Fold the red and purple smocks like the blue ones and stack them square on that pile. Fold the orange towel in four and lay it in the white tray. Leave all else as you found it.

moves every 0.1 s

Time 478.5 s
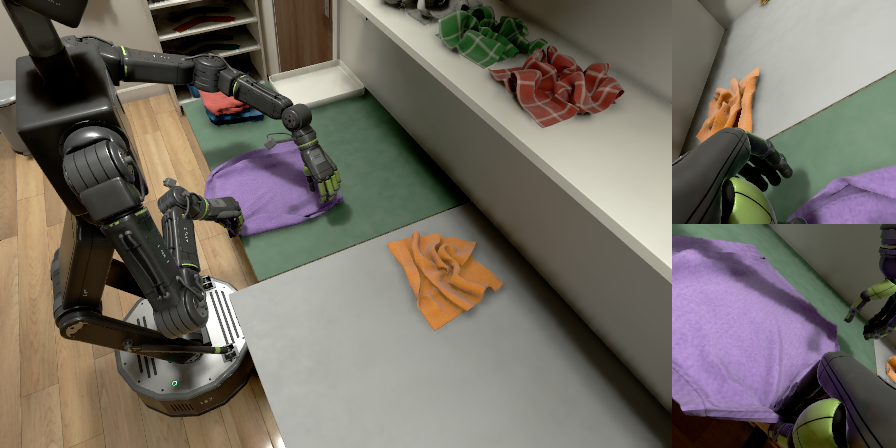C549 R425742460508599507579490560000t514538625i519550625m504548625r488547622l472549609e419704367 L487728477502600498440503580039t515480624i521426626m504426625r488425622l473423609e410669537

hold
hold
hold
L499498500
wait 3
L499501498500501500500t500495500i500505500m500504500r500505500l500505500
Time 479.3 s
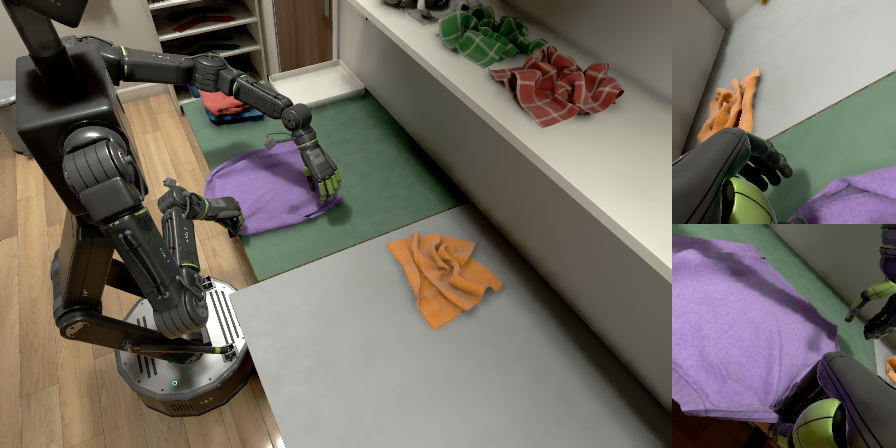C549 R425742460508599507579490560000t514538625i519550625m504548625r488547622l472549609e419704367 L488728477502600498440503580039t515480624i521426626m504426625r488425622l473423609e410668537

L499504495500502500500e504499493
L500507491500503501500t500499500i500501500m500501501
L501509489501503500500t501493499i500504499m500501500
L500512490501503500500t501500500i500501500m500499500
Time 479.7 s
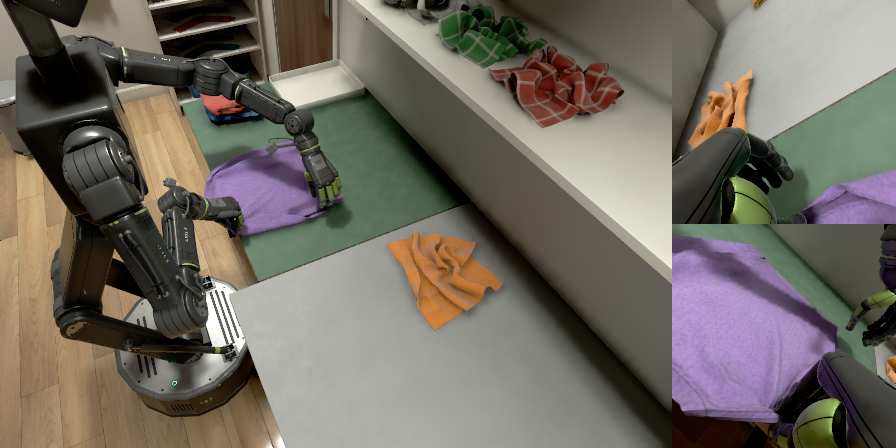C549 R425742460508599507579490560000t514538625i519550625m504548625r488547622l472549609e419704367 L488731473501600498443502582031t515476624i521430625m504429625r488430622l472428609e412669532

L500512492t500494499i500504499m500502499
L500512494500502500500t500502500i500499500m500502500
L500512497
L499513498
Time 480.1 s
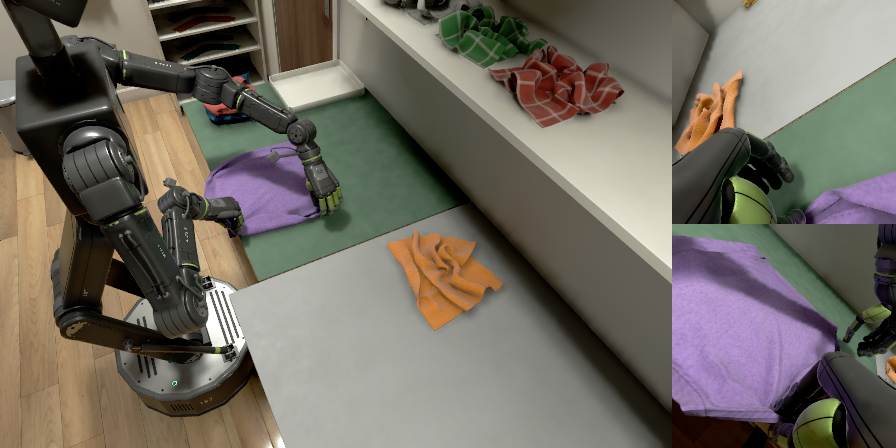C549 R425742460508599507579490560000t514538625i519550625m504548625r488547622l472549609e419704367 L489737470501600498446502584028t515474624i521432625m504431625r488430622l472428609e412672526

L499514500
L499512500
L499511500
L499508500
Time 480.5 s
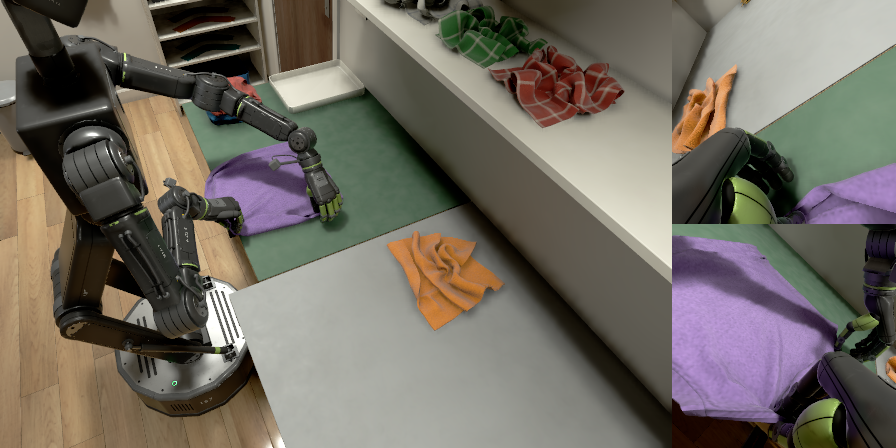C549 R425742460508599507579490560000t514538625i519550625m504548625r488547622l472549609e419704367 L489743470501600498445502584029t515475624i521431625m504431625r488430622l472428609e412676523

L498505500
hold
hold
Lt500496500i500504500m500505500r500505500l500505500
hold
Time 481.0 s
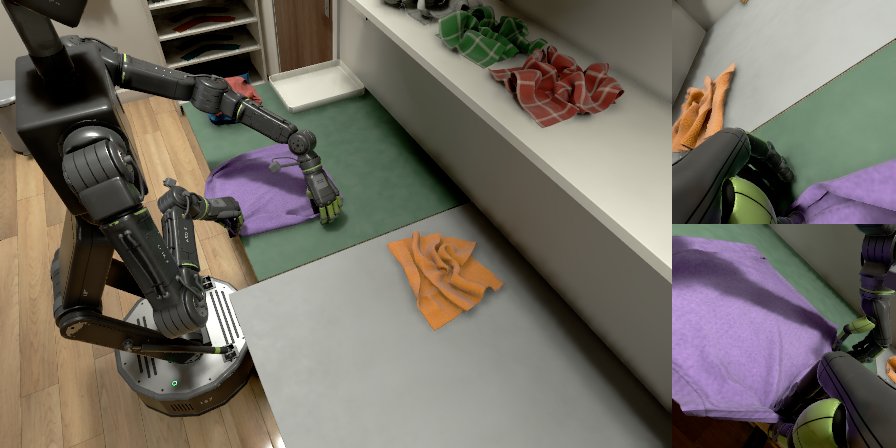C549 R425742460508599507579490560000t514538625i519550625m504548625r488547622l472549609e419704367 L489745470501600498446502584028t515475624i521432625m504432625r488431622l472429609e411676522

L499500500i500504500m500505500r500505500l500505500
Lt500496500i500504500m500505500r500505500l500505500
Li500504500m500505500r500505500l500505500
Lt500495500i500504500m500505500r500505500l500505500
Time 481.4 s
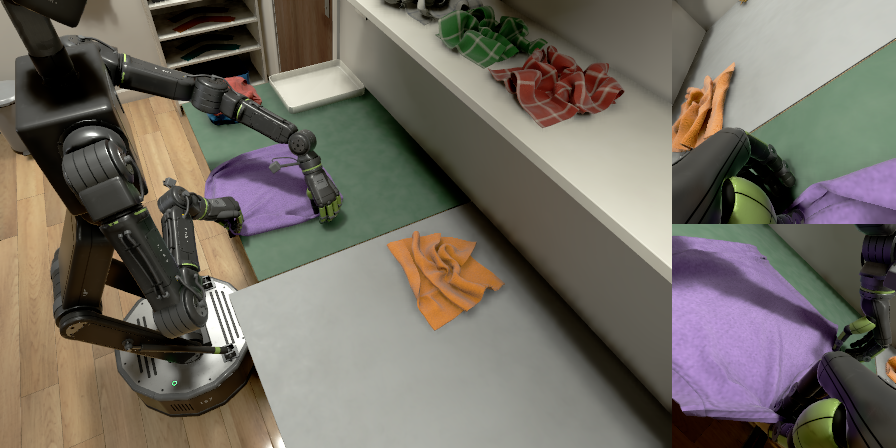C549 R425742460508599507579490560000t514538625i519550625m504548625r488547622l472549609e419704367 L489745470501600499445502584020t515473624i521437625m504439625r488438622l472436609e412676522

Lt500495500i500504500m500505500r500505500l500505500
Lt500495500i500504500m500505500r500505500l500505500
Lt500494500i500505500m500505500r500505500l500505500
Lt500493500i500505500m500505500r500505500l500505500
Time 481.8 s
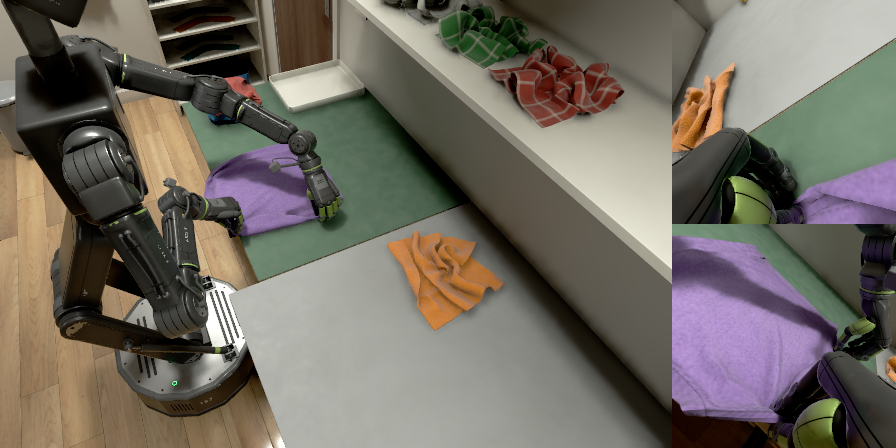C549 R425742460508599507579490560000t514538625i519550625m504548625r488547622l472549609e419704367 L489745470501600499445502584010t515469625i521442625m504445625r488444622l472442609e412676522

Lt500493499i500505500m500505500r500505500l500505500
Lt500492499i500505500m500505500r500506500l501505500
Lt500492500i500505500m500505500r500506500l501506500
Lt500494500i500505499
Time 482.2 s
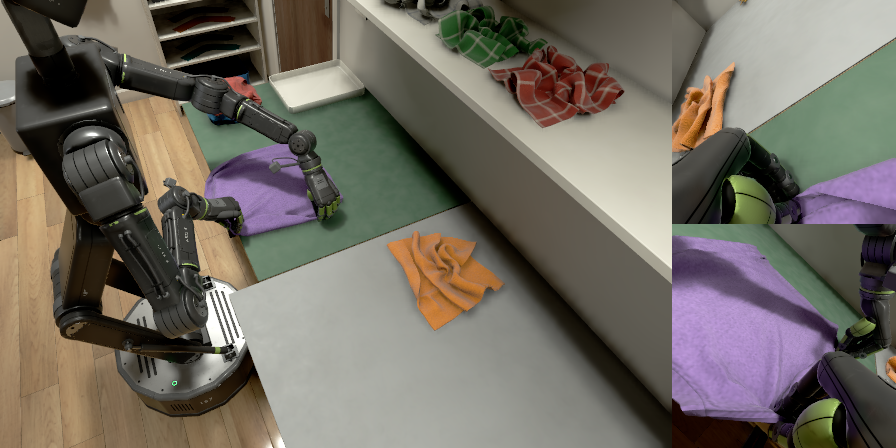C549 R425742460508599507579490560000t514538625i519550625m504548625r488547622l472549609e419704367 L489745470501600499445502584000t515463625i521448626m504451626r487451622l472449609e412676522

Lt500496499i500503499m500501499
Lt501486495i499507497m500504498
Lt502477491i498512495m501506497
Lt503471487i498516493m501507496
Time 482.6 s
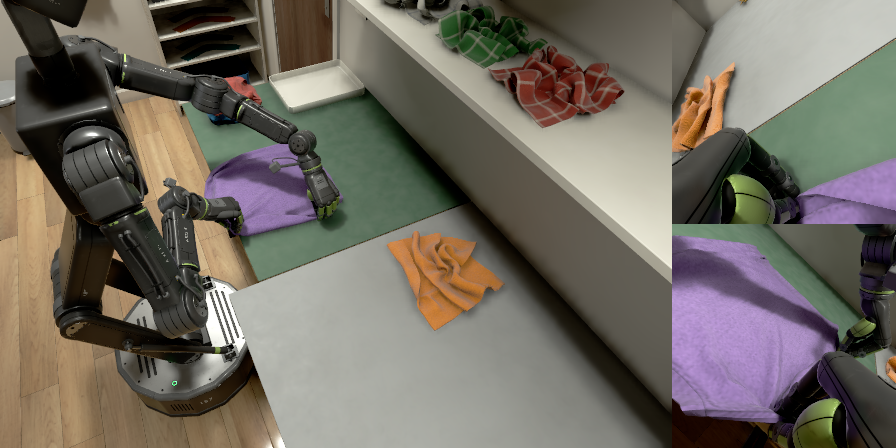C549 R425742460508599507579490560000t514538625i519550625m504548625r488547622l472549609e419704367 L489745470501600499445502584000t514461625i521449626m505454625r488453622l473451609e412676522

hold
hold
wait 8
L498494501
L497489501500499500500
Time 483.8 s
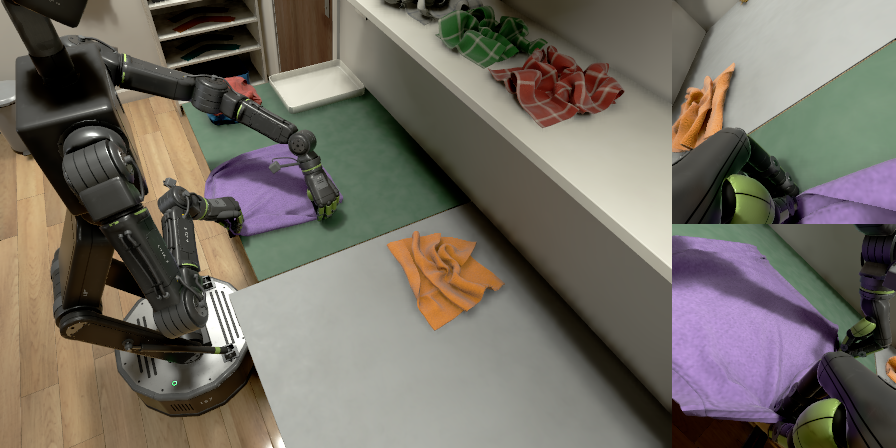C549 R425742460508599507579490560000t514538625i519550625m504548625r488547622l472549609e419704367 L489744470501600498446502584000t514458624i520449626m505453625r488453622l473451609e411676523

L496484501500498500500
L495480502500498500500
L494478503500497500500m500508496e500487518
L492479503500497500500e500486518
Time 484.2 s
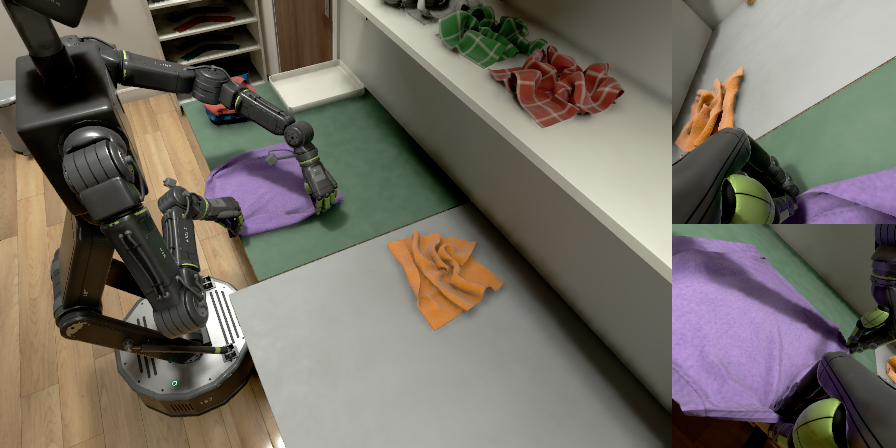C549 R425742460508599507579490560000t514538625i519550625m504548625r488547622l472549609e419704367 L487736471501600499443502582000t514458624i520448626m505453625r488453622l473451609e411672530

L491480504499496500500
L491480505499496500500
L490481506499496499500t504479490
L489481506499495499500
